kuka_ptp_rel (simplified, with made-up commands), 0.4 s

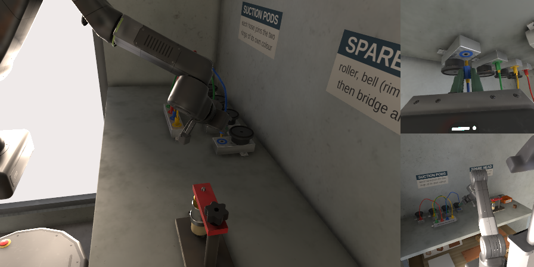R joints 17 54 60 55 48 -87, 763 -107 85, 59 46 -66, -61 79 0, 14. Torso joints 464. Base. Camera 497 -794 483, 24 83 -50, 97 -25 6

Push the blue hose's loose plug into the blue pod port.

PTP_REL {A1 0.04, A2 0.02, A3 0.33, A4 1.37, A5 -0.53, A6 -0.72}
GRIP(0.0)
